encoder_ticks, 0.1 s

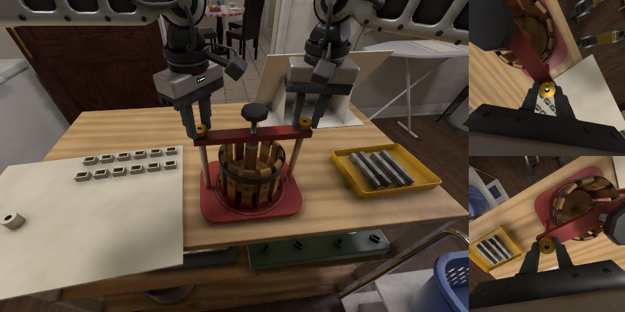R joints 107 27 -97 84 -75 92 -122, 489 -109 223, 0 0 -100, 3 100 0, 29. L joints 115 31 -105 97 -69 86 120, 442 111 224, 1 0 -100, -84 54 -1, 30. Torso joints 476. Base. Head 5 44. Camera 122 8 462, 71 7 -70, 10 -100 0
3264,2351,941,3003,1192,3094,661,29,3354,2401,855,3157,1257,3024,3415,30,476,0,0,2048,2110,2550

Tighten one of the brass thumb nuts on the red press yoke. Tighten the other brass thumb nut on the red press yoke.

3285,2349,911,3002,1213,3079,961,0,3330,2404,888,3158,1237,3048,3119,0,475,0,0,2048,2112,2550
